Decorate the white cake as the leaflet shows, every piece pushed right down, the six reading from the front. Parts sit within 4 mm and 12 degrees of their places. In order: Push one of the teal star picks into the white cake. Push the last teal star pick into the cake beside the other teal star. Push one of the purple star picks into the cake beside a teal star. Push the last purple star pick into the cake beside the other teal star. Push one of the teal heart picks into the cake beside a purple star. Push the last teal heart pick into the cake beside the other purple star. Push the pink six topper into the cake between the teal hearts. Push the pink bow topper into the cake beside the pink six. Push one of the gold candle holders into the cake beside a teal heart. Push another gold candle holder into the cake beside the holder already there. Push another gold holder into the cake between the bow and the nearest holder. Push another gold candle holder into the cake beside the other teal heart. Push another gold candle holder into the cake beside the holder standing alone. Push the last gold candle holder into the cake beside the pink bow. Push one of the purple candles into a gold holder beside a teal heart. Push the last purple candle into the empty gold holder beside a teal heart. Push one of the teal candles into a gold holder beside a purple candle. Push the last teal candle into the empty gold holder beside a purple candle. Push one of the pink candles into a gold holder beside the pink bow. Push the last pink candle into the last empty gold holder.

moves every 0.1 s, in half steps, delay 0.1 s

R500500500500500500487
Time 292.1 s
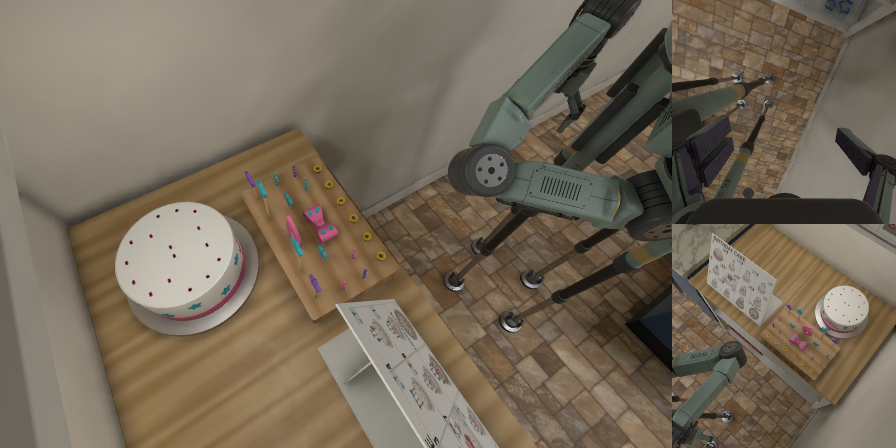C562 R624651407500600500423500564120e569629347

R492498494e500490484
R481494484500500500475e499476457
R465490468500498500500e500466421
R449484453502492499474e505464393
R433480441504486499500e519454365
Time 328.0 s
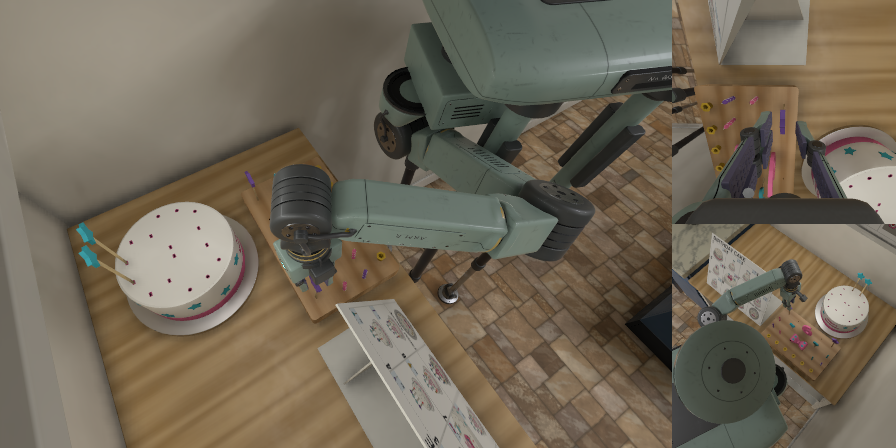C562 R491643300500600500415500448030e577608310

R500556500
R500546500
R502532499
R500518500
R500510500
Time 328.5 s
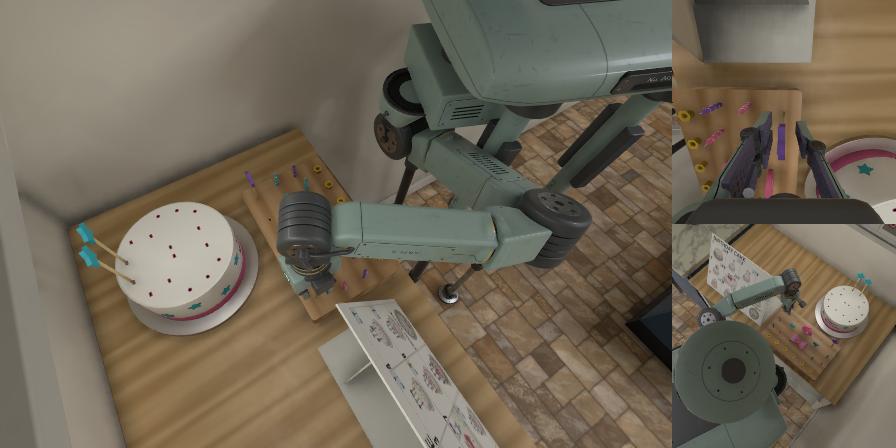C562 R491657300500600500415500448030e579613309

R500506500
hold
hold
R500500500500500500470
hold
hold
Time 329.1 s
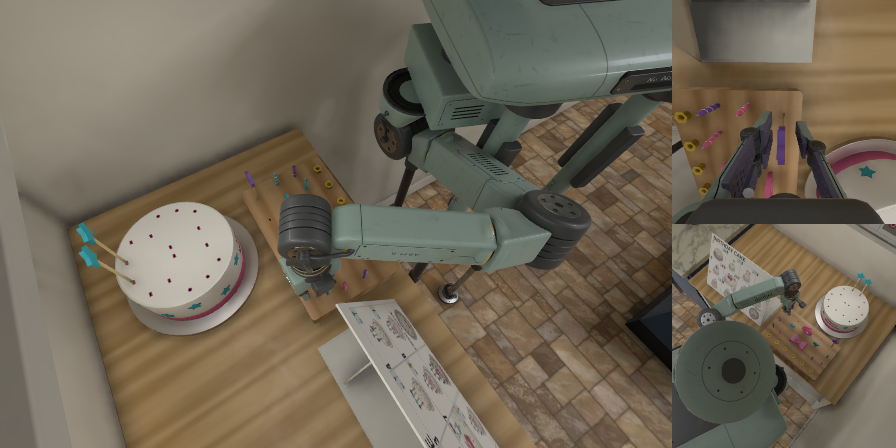C562 R491658300500600500415500448030e579614309

hold
hold
hold
hold
hold
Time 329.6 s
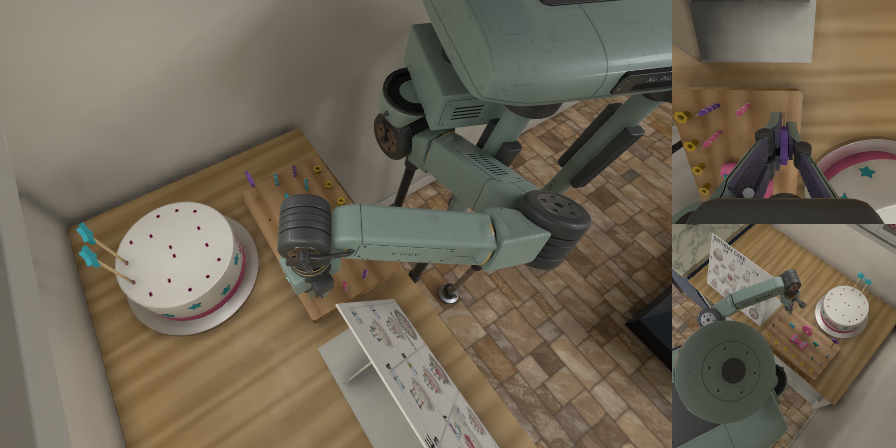C562 R491658300500600500415500448005e579614309

hold
hold
R500486500
R500472500
R500456500
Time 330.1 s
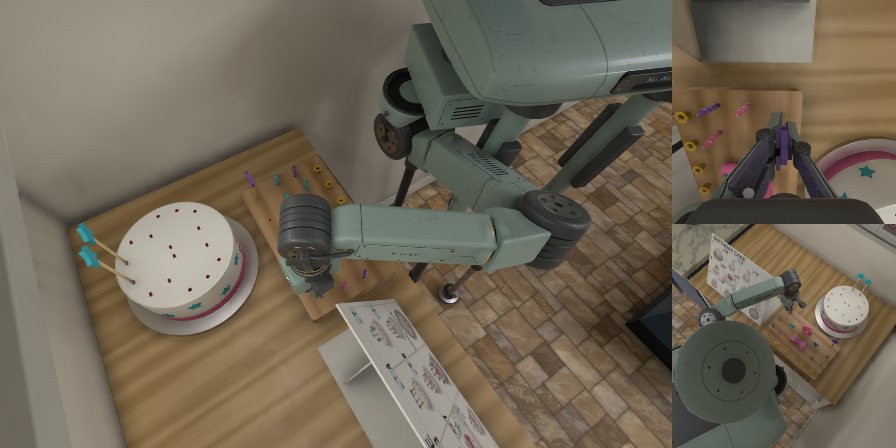C562 R491657300500600500415500448004e579613309

R498446501
R495438503
R488436509
R471448522e463478493
R447462536e443490480
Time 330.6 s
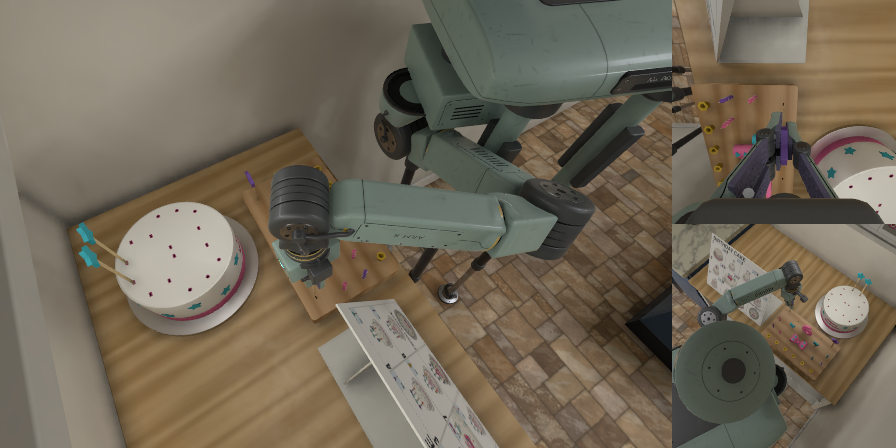C562 R490643301500600500415500448004e576607310

R427468552e421494473
R419472560e411492476
R413472564e402492480
R411472562e397498484
R411474562e395496492
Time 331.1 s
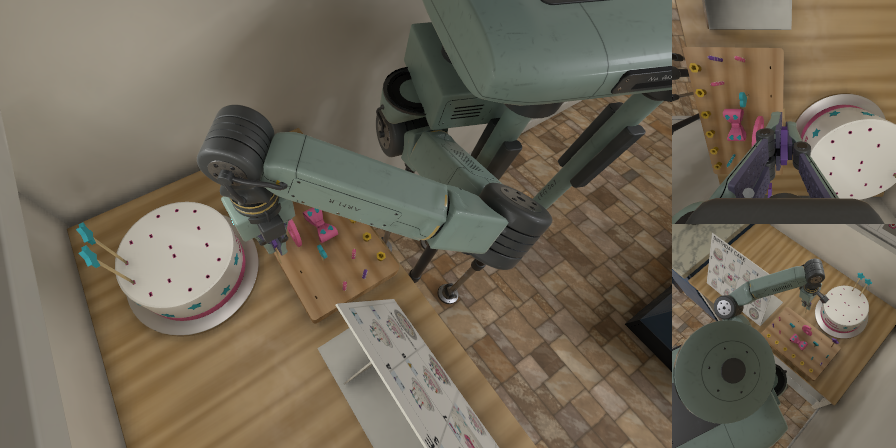C562 R472634314501600500415501448004e555604305

R413476562e397494500
R413480562e399488510
R410486559
R403494540
R395500519
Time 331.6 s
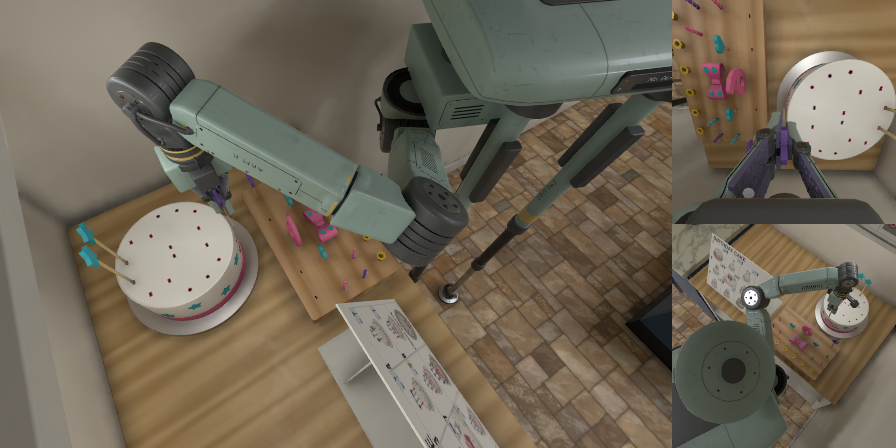C562 R448628331501600500415501448004e527601306

R391502493
R393500476
R396500465
R401502462
R413504467
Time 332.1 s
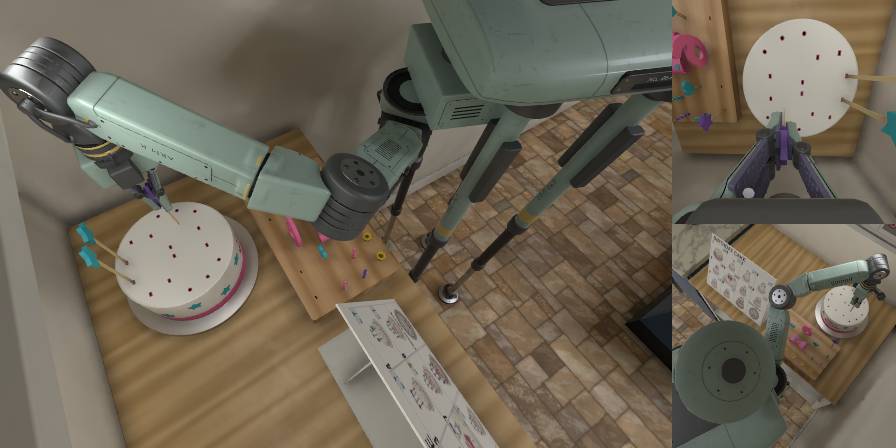C562 R420627330502600501415502448004e502600315

R427504474497500503500
R443504480
R459504484
R472504489
R483504490
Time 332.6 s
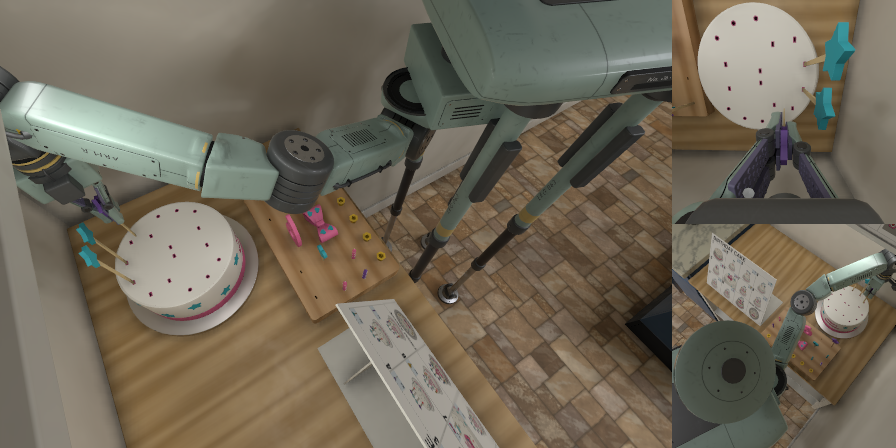C562 R403628324501600501415501448004e485602326

R490502494
R493500496
hold
R498500499
hold
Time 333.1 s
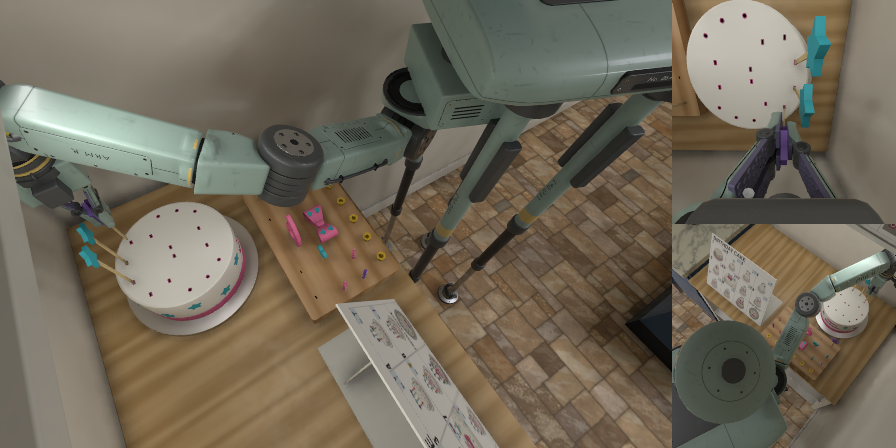C562 R399628323500600500415500448004e482602329

hold
hold
R500504500
R500508500
R500510500
R500510500
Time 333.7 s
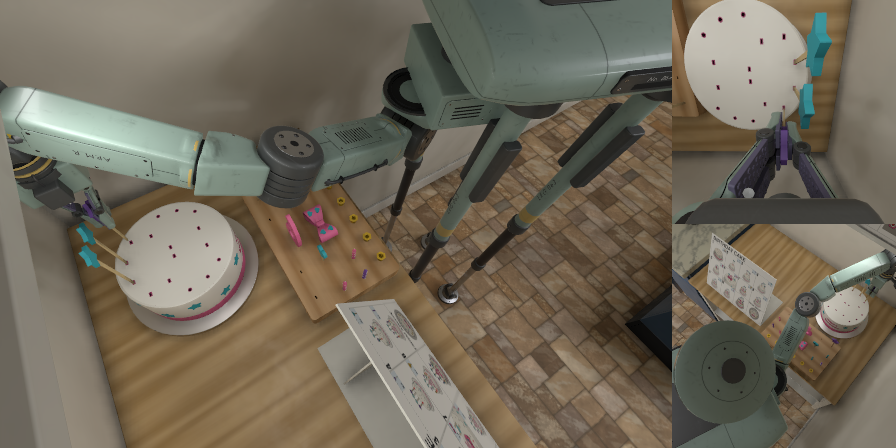C562 R399630323500600500415500448004e482603329

R500510500
R500510500
R500510500
R500510500
R500510500
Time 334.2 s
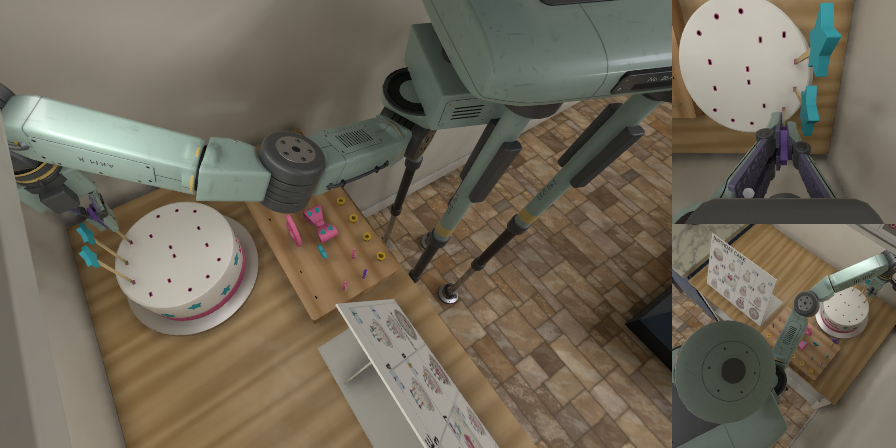C562 R399632323500600500415500448004e483604327

R500510500
R500512500
R500512500
R500510500
R500510500
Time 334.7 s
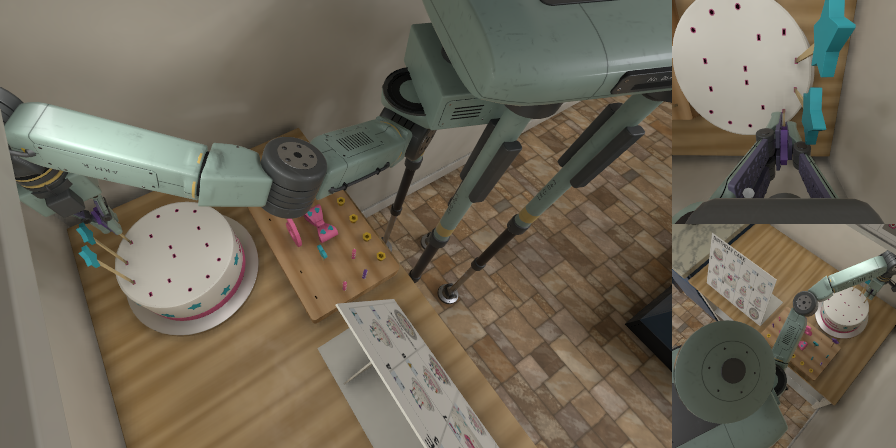C562 R399635323500600500415500448004e483605326

R500510500
R500510500
R500510500
R500510500
R500510500
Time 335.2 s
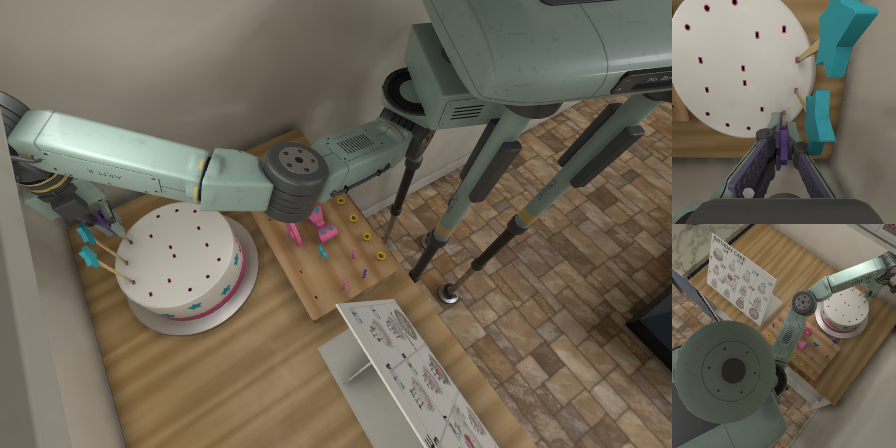C562 R399638323500600500415500448004e484606324

R500510500
R500508500
hold
R500500500
hold
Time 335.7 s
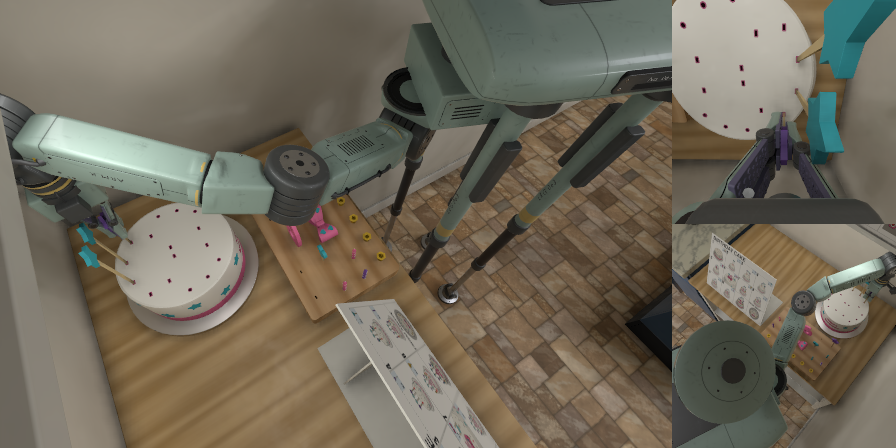C562 R399639323500600500415500448004e484607324

hold
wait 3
R500500500500500500514
hold
hold
hold
